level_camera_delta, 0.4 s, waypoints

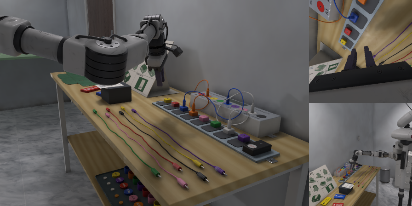R 24 227 1023, 12 94 32, -26 34 -90, 22. Base. Camera 368, 0 30 96, 100 0 0

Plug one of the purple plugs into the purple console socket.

R457516496512530541500 B500500500
